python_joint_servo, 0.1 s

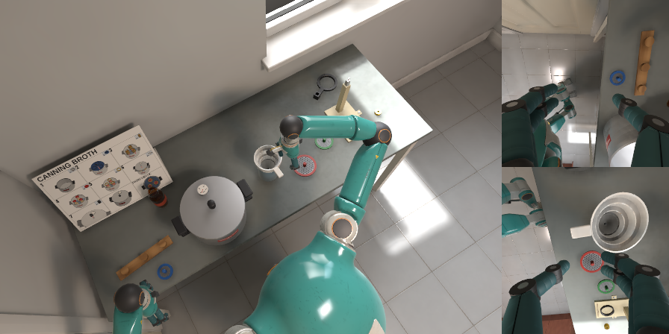R joints 133 105 -73 120 119 -105 71, 383 -330 215, 0 0 -100, 93 -37 0, 46, tips 0 -32 145, 12 31 147, -12 31 147. L joints 139 104 -78 120 -60 106 31, 380 327 221, 0 0 -100, 94 -33 0, 80, tips 0 49 145, 12 -48 147, -12 -48 147. Torso joints 350. Base. Camera 66 132 1424, 30 -27 -92, -75 -66 -5
right.servo_j([2.325, 1.829, -1.275, 2.099, 2.076, -1.839, 1.246])
right.gripper.move(0.046)
right.move_thumb(0.000, -0.032, 0.145)
right.move_index(0.012, 0.031, 0.147)
right.move_middle(-0.012, 0.031, 0.147)
left.servo_j([2.431, 1.820, -1.365, 2.099, -1.054, 1.849, 0.537])
left.gripper.move(0.080)
left.move_thumb(0.000, 0.049, 0.145)
left.move_index(0.012, -0.048, 0.147)
left.move_middle(-0.012, -0.048, 0.147)
torso.move(0.350)
base.move(0.000, 0.000, 0.000)

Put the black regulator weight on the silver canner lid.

finish()
